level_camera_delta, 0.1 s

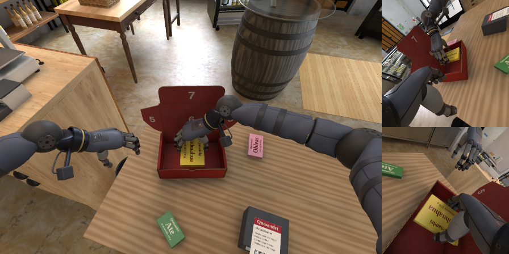R 7 586 358, 1 100 0, -100 1 -2, 81, tips 16 1 125, 21 97 126, 4 97 125, -13 96 121, -28 94 107. L -213 527 288, 9 99 5, -87 11 -48, 76, tips 15 -1 125, 21 -92 125, 3 -92 125, -12 -93 121, -26 -90 109. Base. Head 0 52. Camera 1479, 0 79 61, 100 0 0

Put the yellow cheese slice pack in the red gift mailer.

R499543501501500500486t499511501i500494501m500499500r500498500l500500500 L501500500t500499500i500500500m500500500l499496498 B500500500 E501500
